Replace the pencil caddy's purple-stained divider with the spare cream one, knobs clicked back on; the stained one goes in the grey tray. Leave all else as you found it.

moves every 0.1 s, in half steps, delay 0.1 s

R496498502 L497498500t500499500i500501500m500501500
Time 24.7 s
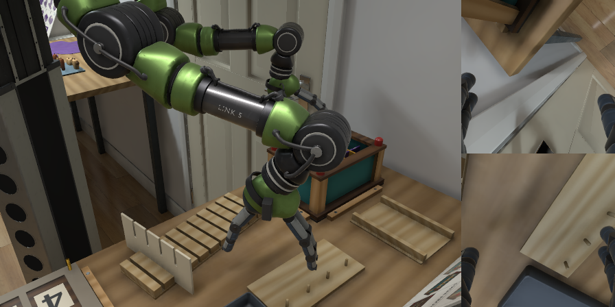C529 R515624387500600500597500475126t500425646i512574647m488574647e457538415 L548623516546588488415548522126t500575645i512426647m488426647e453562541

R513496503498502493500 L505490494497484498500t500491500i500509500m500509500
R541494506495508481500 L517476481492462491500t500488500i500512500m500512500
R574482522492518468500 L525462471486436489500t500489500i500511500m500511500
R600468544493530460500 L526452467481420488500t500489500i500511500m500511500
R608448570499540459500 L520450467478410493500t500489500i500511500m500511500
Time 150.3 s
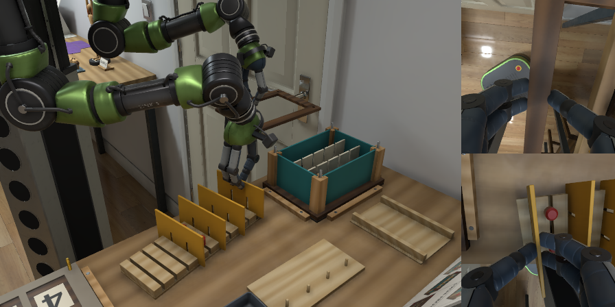C529 R503616437492599491434488426000t500492645i512508646m488508646e410568432 L513605516500600500560500420017t500518645i512484646m488484646e418566540

R528388516500502500500
R563398533500506500500
R595420550499508502500
R618442563500510503500
R626452569502510501500
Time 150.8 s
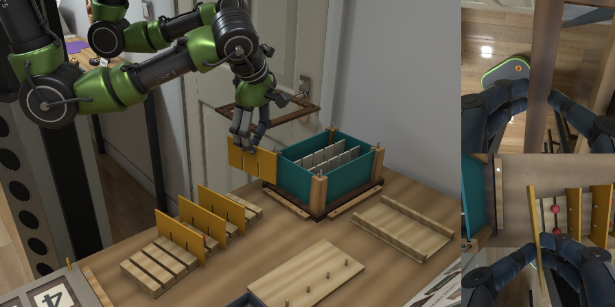C529 R514597443491599491431487428000t500492645i512508646m488508646e428565433 L513605516500600500560500420017t500518645i512484646m488484646e418566540

R628454570501512498500
R626454569501512498500
R627454568500512497500
R627454568501512498500
R627454568501512498500
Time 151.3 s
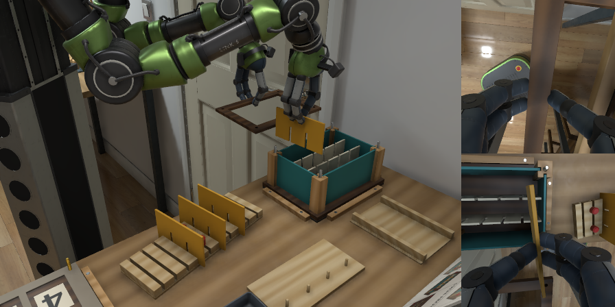C529 R542588457490599492426487434000t500492645i512508646m488508646e454553440 L513605516500600500560500420017t500518645i512484646m488484646e418566540

R626462566501510498500
R607498557500508497500
R583540543500508497500
R547572524
R520578510
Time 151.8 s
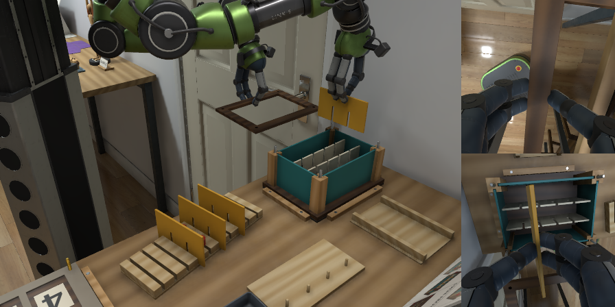C529 R565587470489599492421486440000t500492645i512508646m488508646e473537446 L513605516500600500560500420017t500518645i512484646m488484646e418566540

R502558501
hold
Rt500514494m500487494
R497502498
Lt500478490i500518493m500518492
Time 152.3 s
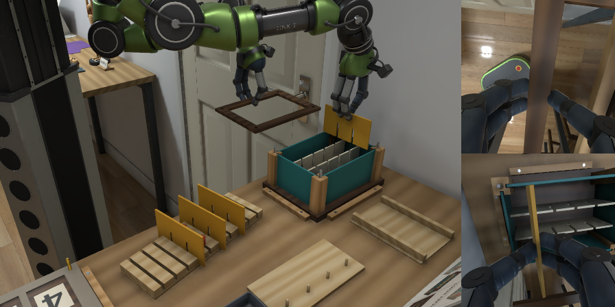C529 R566596471489599492421487440000t500492645i512508646m488508646e473536447 L513605516500600500560500420017t500518645i512484646m488484646e418566540

hold
hold
R497500498
R497504498
R497510498
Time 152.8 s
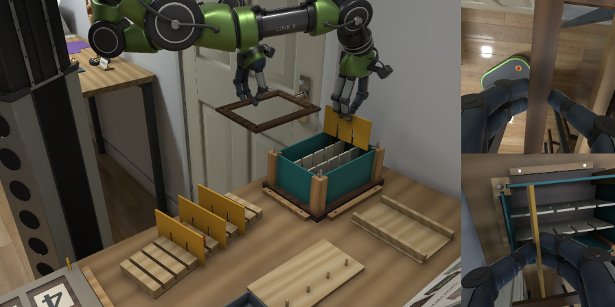C529 R566597471490599492421487440000t500492645i512507646m488508646e473537446 L513605516500600500560500420017t500518645i512484646m488484646e418566540

R497514500
R497518500
R496518499
R497518498
R497516498
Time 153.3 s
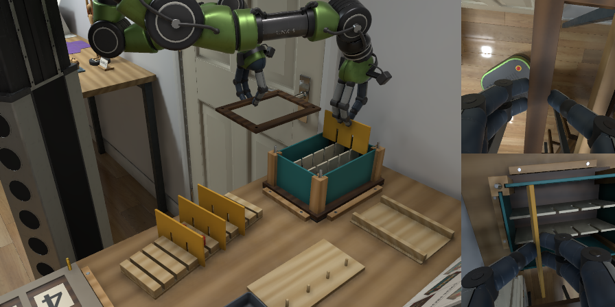C529 R566600471490599492421487440000t500492645i512507646m488508646e473536447 L513605516500600500560500420017t500518645i512484646m488484646e418566540

hold
hold
hold
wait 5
R495512496
R494528495
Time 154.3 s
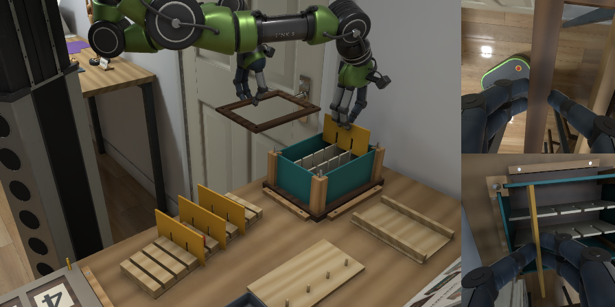C529 R566602470490599492421487440000t500492645i512507646m488508646e474536446 L513605516500600500560500420017t500518645i512484646m488484646e418566540

R491540495
R491540495
R492534497
R495524496
R496514499
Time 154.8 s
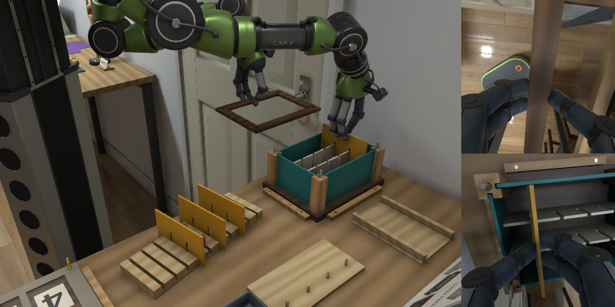C529 R566609470490599492421487440000t500492645i512507646m488508646e474536446 L513605516500600500560500420017t500518645i512484646m488484646e418566540

hold
hold
hold
hold
R498510499
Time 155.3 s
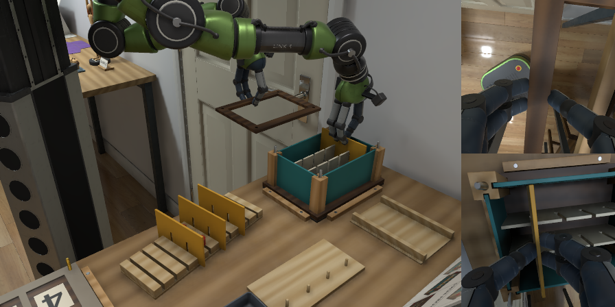C529 R565611470490599492421487440000t500492645i512507646m488508646e474536446 L513605516500600500560500420017t500518645i512484646m488484646e418566540

R498524499
R497536498
R497536498t500511495i500490496m500490496
R497526498t500504499i500497499m500497499
R496514499t500499500i500501500m500501500
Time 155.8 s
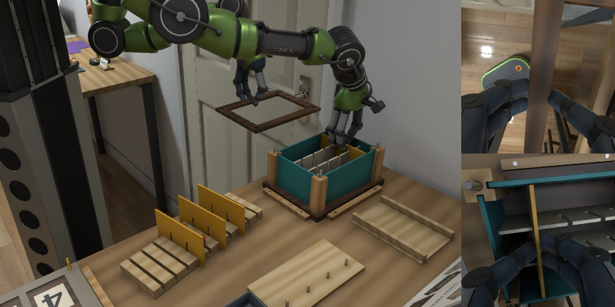C529 R566616470489599492421487440000t500492645i512508646m488508646e476533447 L513605516500600500560500420017t500518645i512484646m488484646e418566540

Rt500498500i500502500m500502500
Rt500497500i500503500m500503500
Rt500496500i500504500m500504500
hold
R498498499
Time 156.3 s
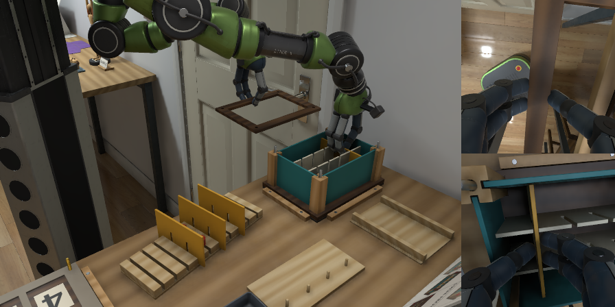C529 R565619470490599492421487440007t500488645i512512647m488512647e477532447 L513605516500600500560500420017t500518645i512484646m488484646e418566540

Rt500498500
hold
Rt500497500
hold
Rt500496501
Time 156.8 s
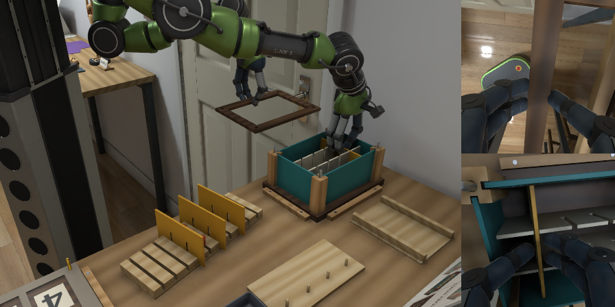C529 R566618470490599493421488440008t500487644i512513647m488513647e477532447 L513605516500600500560500420017t500518645i512484646m488484646e418566540

R496488499t500496501
R496474499t500496501
R496442499
R494412498t500500501
R469404484499498502500t500501500i500501500
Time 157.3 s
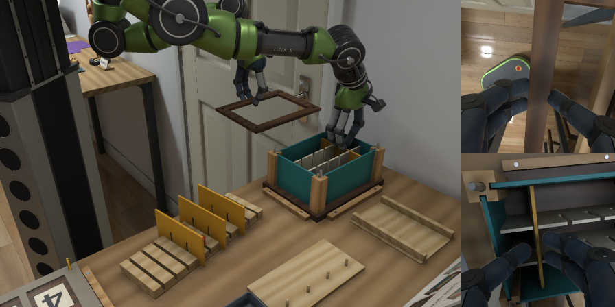C529 R566611470490599493421488440012t500484646i512513647m488513647e474536446 L513605516500600500560500420017t500518645i512484646m488484646e418566540

R434418462499494502500m500501500
R395452437499492502500
R371484421499490502500
R359508414498490503500
R355518413498490503500
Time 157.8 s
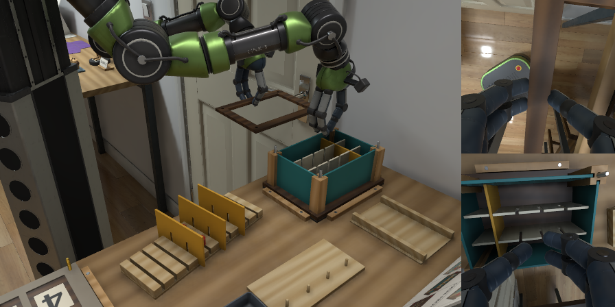C529 R550601460491599492424488437012t500485645i512514647m488514647e459550441 L513605516500600500560500420017t500518645i512484646m488484646e418566540

R355522413498490503500
R356524415498490503500
R356524415499488504500
R356524415499488504500
R356524415499488504500
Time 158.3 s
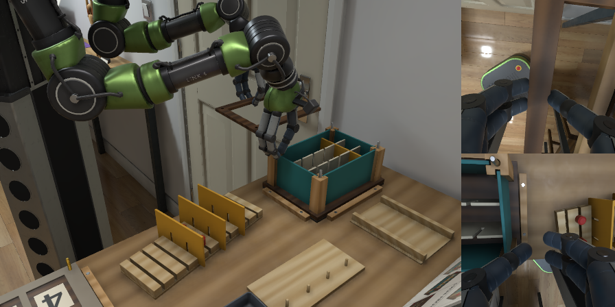C529 R521605442490599490429486431012t500485645i512514647m488514647e431564433 L513605516500600500560500420017t500518645i512484646m488484646e418566540

R356524415498490503500
R377530428498492503500
R405538447499494502500
R442536468499496502500
hold
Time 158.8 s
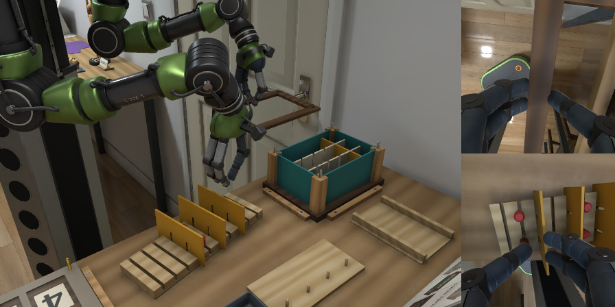C529 R494612427490599489434485427012t500485645i512514647m488514647e404568432 L513605516500600500560500420017t500518645i512484646m488484646e418566540

hold
hold
R497500500
hold
hold
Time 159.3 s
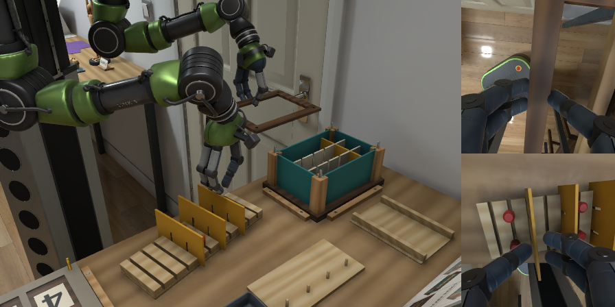C529 R493613426490599488434484427012t500485645i512514647m488514647e403568432 L513605516500600500560500420017t500518645i512484646m488484646e418566540

hold
hold
R499500502
hold
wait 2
R496514502
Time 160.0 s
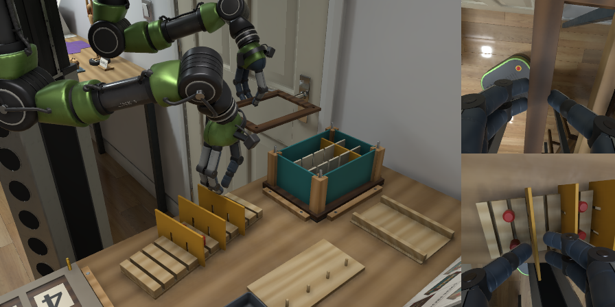C529 R493614426490599488434484427012t500485645i512514647m488514647e403568432 L513605516500600500560500420017t500518645i512484646m488484646e418566540

R496530502501500498500
R496540502
R497538500t500504500i500495500m500495500
R497526500t500505500i500494500m500494500
R497516500i500494500
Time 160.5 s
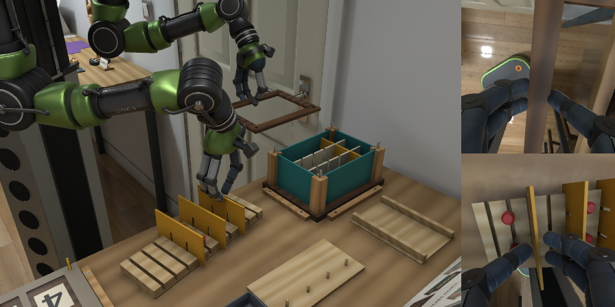C529 R493619427490599489434485427011t500485645i512513647m488514647e402568432 L513605516500600500560500420017t500518645i512484646m488484646e418566540

R497506500t500505500i500494499m500494499
Rt500505500i500495499m500494499
Rt500503499i500497499m500497499
Rt500508496i500493497m500493497
Rt500514492i500488494m500489494
Rt500515492i500487494m500488494
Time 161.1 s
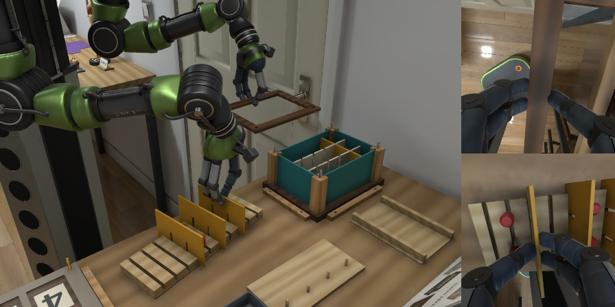C529 R493621426490599489434485426000t500491645i512508647m488507647e402568432 L513605516500600500560500420017t500518645i512484646m488484646e418566540

R497492500t500515492i500487494m500488494
R497480500
R497458500t500514493
R499430502
R514406508
R539390522500502500500
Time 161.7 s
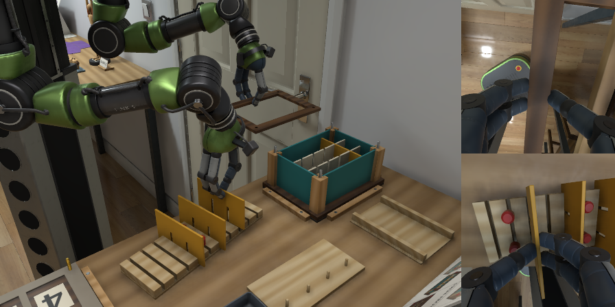C529 R493614427490599489434485427000t500492645i512507647m488507646e403568432 L513605516500600500560500420017t500518645i512484646m488484646e418566540

R571398542500506500500
R604422562499510502500
R625448576499512502500
R639460585500512500500
R642464584501512498500
